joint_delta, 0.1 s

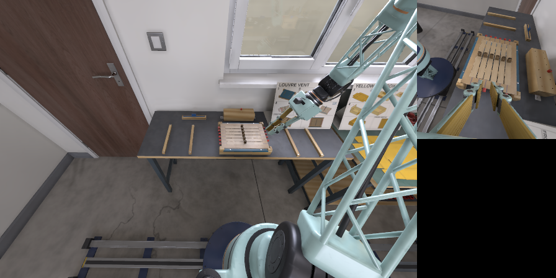R joints 30 39 113 35 53 -152, 630 -165 105, -3 54 -84, 100 7 1, 24. Torso joints 13. Base. Head 0 50. Camera 56 210 707, 64 0 -77, 0 -100 0

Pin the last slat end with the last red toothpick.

R427474494416423587500 B500500500
